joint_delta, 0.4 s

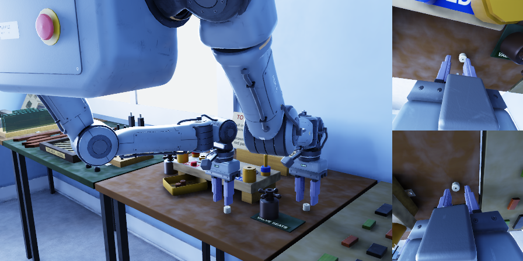R joints 35 -3 -5 47 1 -83 16, 614 -187 41, 1 0 -100, -18 -98 0, 34. L joints 17 -9 -26 72 8 -91 9, 491 25 42, 0 0 -100, -19 -98 0, 32. Torso joints 601. Base. Camera -411 -505 496, 80 55 -23, 56 -83 -4

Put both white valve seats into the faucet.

R522498501458504515505500 L509488491474503513508500
